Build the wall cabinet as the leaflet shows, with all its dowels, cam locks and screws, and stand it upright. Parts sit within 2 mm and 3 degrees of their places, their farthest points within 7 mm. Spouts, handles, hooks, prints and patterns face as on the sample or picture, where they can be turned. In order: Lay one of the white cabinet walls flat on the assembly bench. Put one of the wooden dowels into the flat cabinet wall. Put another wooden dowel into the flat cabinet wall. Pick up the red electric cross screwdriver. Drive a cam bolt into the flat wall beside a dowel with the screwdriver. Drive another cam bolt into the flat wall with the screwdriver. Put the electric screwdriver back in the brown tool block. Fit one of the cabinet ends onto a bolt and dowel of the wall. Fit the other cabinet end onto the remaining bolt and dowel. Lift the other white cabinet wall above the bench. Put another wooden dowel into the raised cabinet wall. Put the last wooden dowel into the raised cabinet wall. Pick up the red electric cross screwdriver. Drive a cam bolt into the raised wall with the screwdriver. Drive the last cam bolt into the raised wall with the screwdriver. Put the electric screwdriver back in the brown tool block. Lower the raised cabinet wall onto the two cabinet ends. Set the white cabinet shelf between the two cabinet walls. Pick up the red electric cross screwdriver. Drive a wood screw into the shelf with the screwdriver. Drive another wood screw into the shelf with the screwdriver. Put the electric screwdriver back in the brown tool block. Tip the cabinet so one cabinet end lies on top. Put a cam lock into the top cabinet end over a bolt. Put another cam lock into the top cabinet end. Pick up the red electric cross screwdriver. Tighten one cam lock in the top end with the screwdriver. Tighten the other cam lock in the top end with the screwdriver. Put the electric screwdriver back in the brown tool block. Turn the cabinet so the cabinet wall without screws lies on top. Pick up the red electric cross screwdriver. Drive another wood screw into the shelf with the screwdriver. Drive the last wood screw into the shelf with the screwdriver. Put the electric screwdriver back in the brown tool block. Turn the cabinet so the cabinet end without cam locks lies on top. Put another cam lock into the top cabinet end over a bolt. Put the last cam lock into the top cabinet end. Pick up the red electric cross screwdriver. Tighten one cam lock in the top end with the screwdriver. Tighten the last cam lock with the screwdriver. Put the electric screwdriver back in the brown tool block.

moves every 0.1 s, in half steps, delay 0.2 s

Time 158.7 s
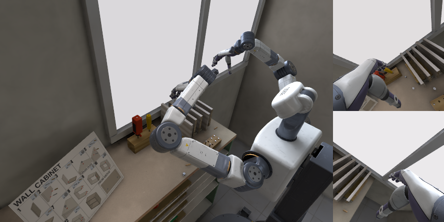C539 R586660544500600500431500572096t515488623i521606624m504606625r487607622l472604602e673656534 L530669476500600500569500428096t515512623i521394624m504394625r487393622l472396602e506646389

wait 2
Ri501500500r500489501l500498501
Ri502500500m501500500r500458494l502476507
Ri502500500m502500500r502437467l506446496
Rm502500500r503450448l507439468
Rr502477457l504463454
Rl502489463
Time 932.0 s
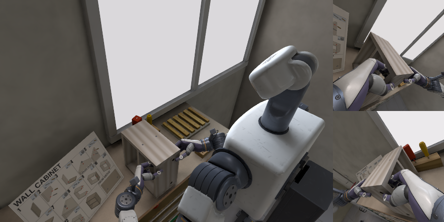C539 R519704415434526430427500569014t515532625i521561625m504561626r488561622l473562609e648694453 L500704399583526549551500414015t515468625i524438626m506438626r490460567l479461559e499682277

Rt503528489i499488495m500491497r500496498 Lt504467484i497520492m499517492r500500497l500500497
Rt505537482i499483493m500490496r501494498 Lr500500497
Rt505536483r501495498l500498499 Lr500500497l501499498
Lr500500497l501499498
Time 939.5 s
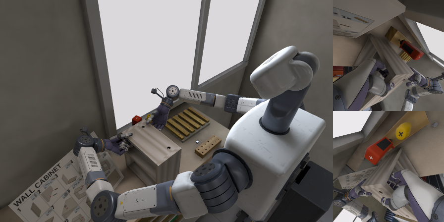C539 R485695454448494415493600498042t515519625i522577625m504575626r487575621l473573610e593674477 L466696437587481546488402483010t515468624i524442625m505443624r490457556l478459551e465674339

R528504549 L503510503500502500500
R517502530
hold
hold
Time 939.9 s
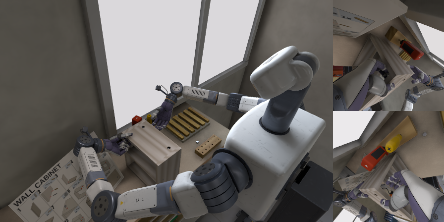C539 R491695464448494415493600498045t515517625i521576625m504577626r487577621l473579609e597673479 L466696437586480546487402483010t515468624i524442625m506443624r490457556l478459551e465674339

hold
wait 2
R500502503t500498500i499504501m500496498r500499500
Rt500490501i498513502m500483489r500490497l501495500
Rt500479500i496522500m501470470r501470480l503477493
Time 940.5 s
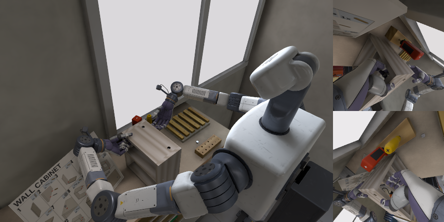C539 R491695464448494415493600498045t515517625i521576625m504577625r487577621l473579609e597672479 L466696437586480546487402483010t515468624i524442625m506443624r490457556l478459551e465674339

Rt500475498i495523497m502473461r502466460l506461473 Lt500464483m500510495
Rt500481498i496516497m501487466r503476455l505468457
Rm501498481r502492469l502486462
Rm501499491l500499481
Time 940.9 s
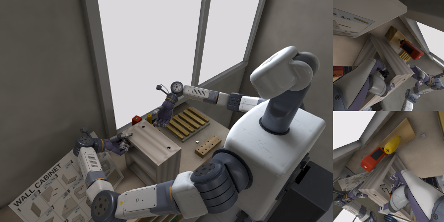C539 R491695464448494415493600498064t515494624i517601625m505545590r489543591l478545592e597673479 L466696437586480546487402483011t516468624i524442625m506443624r490457556l478459551e465674339

Rm501499495r500500494l501501492
Rm500499497r500501496l501500496
R503502503t500508502i500492502
R516512507509496492500t500516500i499483499l500500499
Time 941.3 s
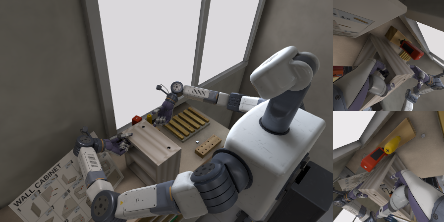C539 R491695464448494415493600498071t515488623i515606624m506544575r490539568l479539561e597673479 L466696437587480546487402483011t516468624i524442625m507443624r490457556l478459551e465674339

R534526516520492486500i499484497
R545534520529490481500t500510496i500488491
R551538520532490479500t500509490i501488484
R551538520532490479500t501511484i502489487e522472520
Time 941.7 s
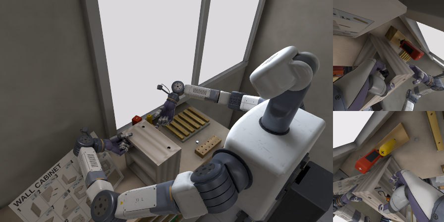C539 R496699466451505413499600506047t515503624i515588622m506544575r490540566l479539560e599671480 L466696437587480546487402483011t516468624i524442625m507443624r490457556l478459551e465674339

R552538522530490477500t501510486i502490492
R551540520530490477500t501511492i501491498
R549540519532490476500t500510497i500495499
R549538519533488477500t501511499i500495500
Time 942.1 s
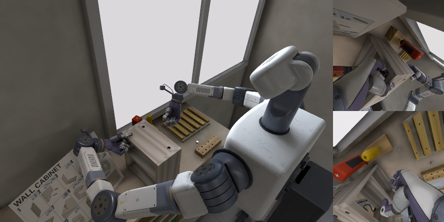C539 R506707470459530414512595528027t516516608i517574608m506544575r490540566l479539560e604666484 L466696437587480546487402483011t516468624i524442625m507443624r490457556l478459551e465674339

R551538517532488479500t500503500i500499500
R549540519532490479500t500501499i501493498m500500498r500500498l500500498
R549540519530490477500t500499500i500497500m500500499r499500500l500501500
R548540517530490477500t500502500m500500501l500500501
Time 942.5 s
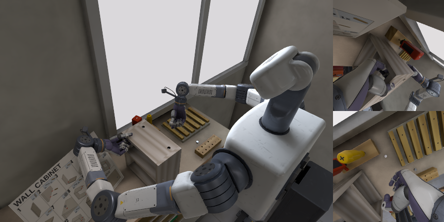C539 R517716473471554421523584549015t517526607i517568608m506543574r490540566l479539560e607663486 L466696437587480546487402483011t516468624i524442625m507443624r490457556l478459551e465674339

R550540516530490477500t500503499i500497499m500500501l500500501
R550540516533490477500t501510497i502490496m500500498r500500497l500500498
R550540516533488477500t500501500i500498500m500501500r501500500l501500500 Lm499509495
R550542516532488479500i499504502m500500501
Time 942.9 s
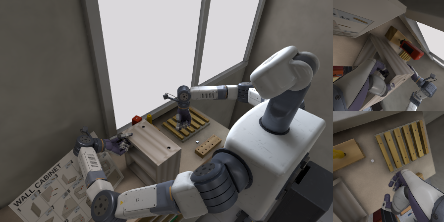C539 R527724477486573433530568567010t517528606i518564607m506543574r490540566l479539560e609661487 L466696437587480546487402483011t516468624i524442625m507443624r490457556l478459551e465674339

R550542516530490477500t500496502r500500502l500500501e498496501
R550544516530490477500e496498501
R547542516530490477500
R548542514532490479500
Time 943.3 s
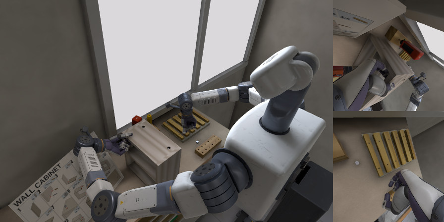C539 R538733480502587450534546582011t517529606i517565608m506543574r490540566l479539559e610661487 L466696437587480546487402483011t516468624i524442625m507443624r490457556l478459551e465674339

R548542514532490479500
R550544513530490477500
R548544514530490477500
R544540513529490478500
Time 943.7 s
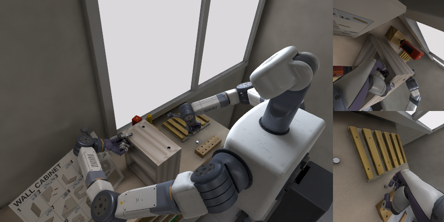C539 R548741484518594470533523592011t517528607i517566608m506543574r490540566l478539559e609662487 L466696437587480546487402483011t516468624i524442625m507443624r490457556l478459551e465674339

R537534510524492482500
R524524506515494490500
hold
hold
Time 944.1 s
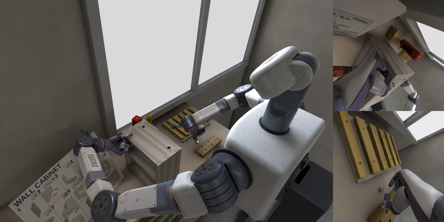C539 R557748486532594489529502596011t517528607i517566608m506543574r490540566l478539559e607666485 L466696437587480546487402483011t516468624i524442625m507443624r490457556l478459551e465674339

hold
R501520502
R504536502e491512492 Lt500464482m499509496
R506540501e491512492
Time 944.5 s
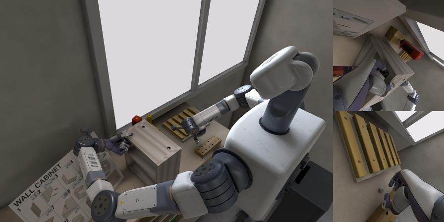C539 R558749487533594490528500596011t517528607i517566608m506543574r490540566l478539559e607666484 L466696437587480546487402483011t516468624i524442625m507443624r490457556l478459551e465674339

R503530500
R500522500500500500500
R500516500
R501510502
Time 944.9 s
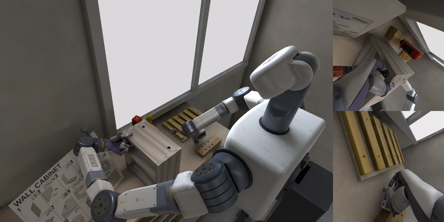C539 R559756486533594490528500596011t517528607i517566608m506543574r490540566l478539559e606668483 L466696437587480546487402483011t516468624i524442625m507443624r490457556l478459551e465674339

hold
hold
R498502501
hold
Rt500505500i500495500
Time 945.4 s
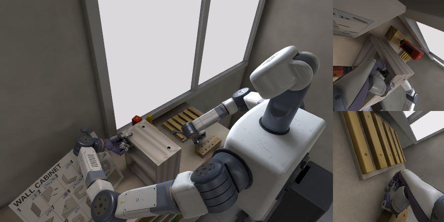C539 R559758486533594490528500596011t517528607i517566608m506543574r490540566l478539559e606670482 L466696437587480546487402483011t516468624i524442625m507443624r490457556l478459551e465674339

hold
Ri501495500
Rt500502500i501495500
Ri501495500
Rt500498499i500499499
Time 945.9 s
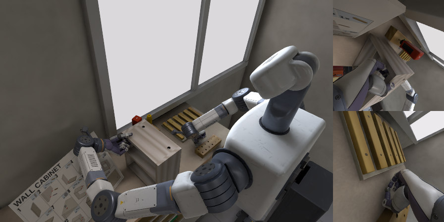C539 R559758486533594490528500596004t517533607i518561608m506543574r490540566l478539559e606670482 L466696437587480546487402483011t516468624i524442625m507443624r490457556l478459551e465674339

Rt501501498i500498498m500500498r500500498l501500499
Rt501503497i500497497m500500497r500500497l501500497
Rm500500497
Rt500504499i501496499m500500497r500500497l501500497
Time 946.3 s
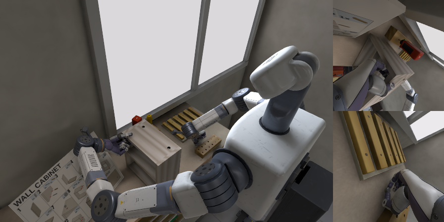C539 R559758486533594490528500596004t518532606i518559607m506543573r490540565l479539559e606670482 L466696437587480546487402483011t516468624i524442625m507443624r490457556l478459551e465674339

Rt500503500m500500497r500500497
Ri501495499m500500497l500500498 Lt500463482m499508497
Rm500500497r500500497l500500498
R498496501t500504499i501494498m500500497l500500498
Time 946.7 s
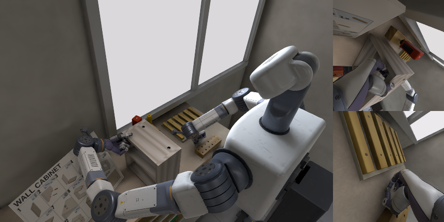C539 R559758486533594490528500596002t518534606i519559608m506543569r490540562l479539555e606670482 L466696437587480546487402483011t516468624i524442625m507443624r490457556l478459551e465674339

R494470502
R488438502t500504498m500500497r500501498l500501498
R472414495
R455406483e475464513
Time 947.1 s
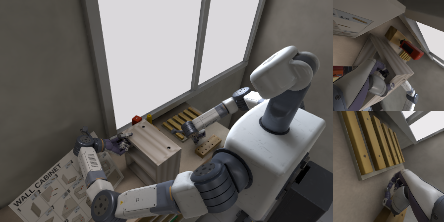C539 R558754486533594490528500596002t518533606i519558608m506543566r490540559l479540553e606669483 L466696437587480546487402483011t516468624i524442625m506443625r490457556l478459551e465674339

R442402478m500501499r500501498l500501499e453454513
R438402476e439434514
R440402475e431416514
R441404473i500495497m500501499r499502499e427404509
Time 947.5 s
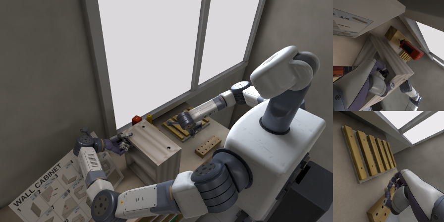C539 R550735483532594490528500596002t518534606i519558609m506544564r490541557l478541552e602662486 L466696437587480546487402483011t516468624i524442625m506443625r490457556l478459551e465674339

R443402475e429398502
R440402475e430390494
R440402475e428388482
R440402475e433386473 Le503504500
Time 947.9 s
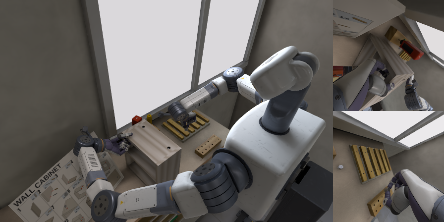C539 R538716478532594491528500596003t518534606i518558608m506545563r490543556l478541551e589644488 L466696437587480546487402483011t516468624i524442625m506443625r490457556l478459551e465674339

R437404474499498498500e436390464 Le499498498
R432410471500494500500e444416461
R422424466500488500500e443446456
R413440461500480500500e439470452
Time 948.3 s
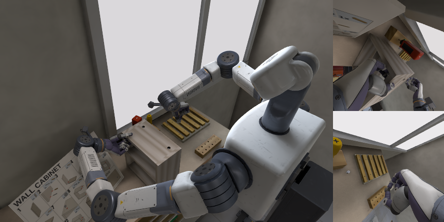C539 R526697472533594491527500596003t518534606i518558608m506545563r490543556l478541551e575622483 L466696437587480546487402483011t516468624i524442625m506443625r490457556l478459551e465674339

R403460456499472498500e433484444
R398476452500466500500e432494440
R395492452500462500500
R398500452500460500500e440532443
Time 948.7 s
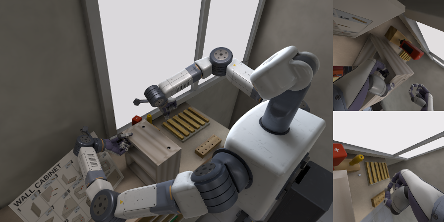C539 R509685464534594496513500599003t518534606i518558608m506545563r490543556l478541551e563614473 L466696437587480546487402483011t516468624i524442625m506443625r490457556l478459551e464673339

R399504454498458501500e449554451
R407510458500462503500e459562456
R433526470501472502500t500503499i501494496e468564464
R463536484501484502500e483556480 Le502502499
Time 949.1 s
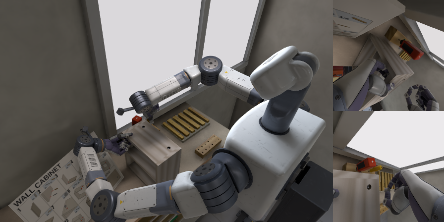C539 R489685455535594505486501599003t518534606i518558608m506545563r490543556l478541551e551619462 L466696437587480546487402483011t516468624i524442625m506443625r490457556l478459551e465673339

R486530496e495540494
Re501518502
R500504503
hold
